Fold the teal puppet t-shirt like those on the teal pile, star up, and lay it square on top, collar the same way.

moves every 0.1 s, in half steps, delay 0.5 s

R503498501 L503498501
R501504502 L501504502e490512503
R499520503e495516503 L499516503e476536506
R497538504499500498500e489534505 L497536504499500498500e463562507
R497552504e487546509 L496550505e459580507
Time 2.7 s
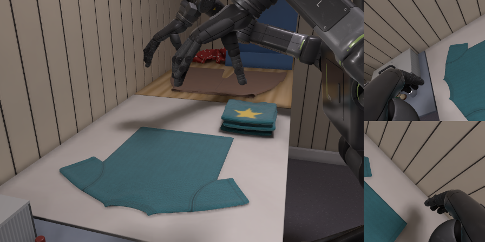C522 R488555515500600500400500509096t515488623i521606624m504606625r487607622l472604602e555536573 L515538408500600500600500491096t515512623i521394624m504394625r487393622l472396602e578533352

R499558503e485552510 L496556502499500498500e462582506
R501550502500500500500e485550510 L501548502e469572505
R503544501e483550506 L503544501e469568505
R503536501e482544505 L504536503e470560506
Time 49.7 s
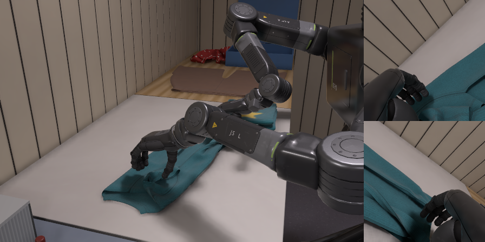C522 R531606492479597511415477547047t515515624i521578625m504578625r488578621l472580609e548526541 L484605439479597512585524453047t515484625i521422626m504422626r488422622l473420609e565561361

R496496479 L517500503
R494496480 L513500504
R490498480 L506500512
R489496483 L499502516
R486496487 L494500519
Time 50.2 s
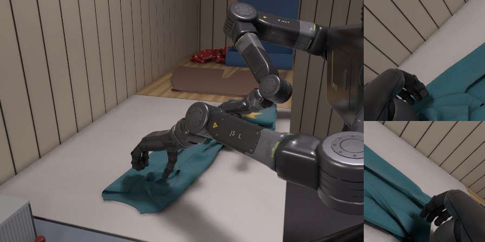C522 R531606492478597511415476547047t515515624i521578625m504578625r488578621l472580609e548526540 L484605439479597511585524453047t515484625i521422626m504422626r488422622l473420609e565561361

R485496492 L491500518
R479498497 L486498516e484496513
R477498503 L480498514
R474498506 L478496514
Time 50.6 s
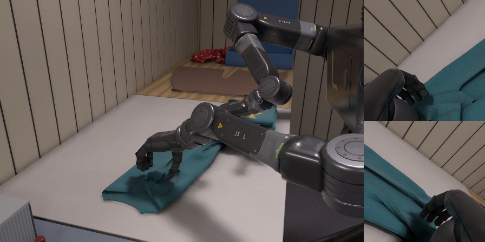C522 R529606487479597512415476547047t515515624i521578625m504578625r488578621l472580609e548527537 L486605439479597511585524453047t515484625i521422626m504422626r488422622l473420609e566561360

R474498511 L475498513
R478498518 L475496513
R482498527 L475496513
R485498532 L475496513
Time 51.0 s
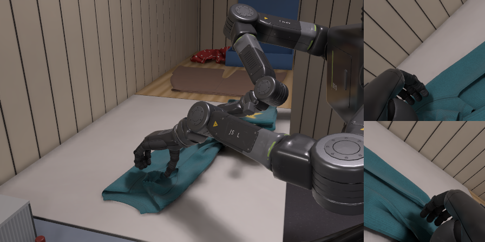C522 R525605485479597512415476547047t515515624i521578625m504578625r488578621l472580609e548527536 L484606443479597511585524453047t515484625i521422626m504422626r488422622l473420609e563562363

R488498533 L477498512
R492498533 L477498512
R494500532 L477498512
R494502532 L476498510
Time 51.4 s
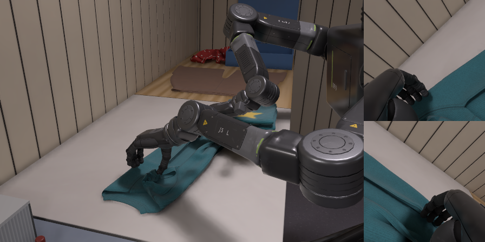C522 R520605487479597511415476547047t515515624i521578625m504578625r488578621l472580609e548527538 L479606445479597511585524453047t515484625i521422626m504422626r488422622l473420609e559562367

R491500531 L476498510
R493500530 L476498510
R493500530e505508531 L478498509
R495500530e504520534 L479498506
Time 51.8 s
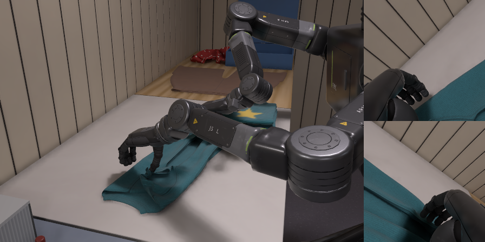C522 R517606493479597511415476547047t515515624i521578625m504578625r488578621l472580609e549526544 L474606447479597511585524453047t515484625i521422626m504422626r488422622l473420609e556562371

R494500528e505518536 L479496506
R493500526e506510529 L481496507
R493498522 L483496506
R492498520 L485498505
